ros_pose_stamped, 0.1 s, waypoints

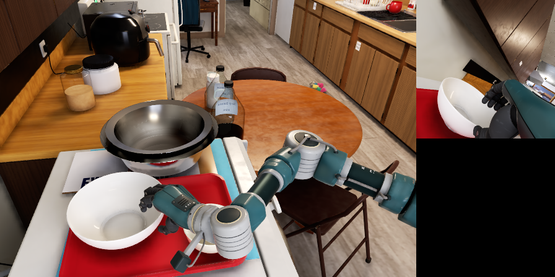R 694 -291 1130, 41 -46 -79, 52 -59 62, 44, tips 15 17 124, 21 76 125, 4 76 125, -12 77 122, -27 79 109. Camera 643 239 1677, -11 -83 -55, -99 14 -1
pose: {position: {x: 0.6938, y: -0.2908, z: 1.1302}, orientation: {x: 0.884, y: 0.335, z: 0.118, w: 0.304}}
gripper: {position: 0.0438}
thumb: {thumb_x: 0.0151, thumb_y: 0.0174, thumb_z: 0.1242}
index: {index_x: 0.0209, index_y: 0.0761, index_z: 0.1254}
middle: {middle_x: 0.0041, middle_y: 0.0763, middle_z: 0.1253}
ring: {ring_x: -0.0124, ring_y: 0.0769, ring_z: 0.1217}
little: {little_x: -0.0275, little_y: 0.0788, little_z: 0.1091}

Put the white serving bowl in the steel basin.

pose: {position: {x: 0.7090, y: -0.2929, z: 1.0966}, orientation: {x: 0.884, y: 0.336, z: 0.118, w: 0.302}}
gripper: {position: 0.0437}
thumb: {thumb_x: 0.0155, thumb_y: 0.0177, thumb_z: 0.1243}
index: {index_x: 0.0209, index_y: 0.0760, index_z: 0.1255}
middle: {middle_x: 0.0041, middle_y: 0.0759, middle_z: 0.1249}
ring: {ring_x: -0.0124, ring_y: 0.0773, ring_z: 0.1217}
little: {little_x: -0.0275, little_y: 0.0796, little_z: 0.1092}
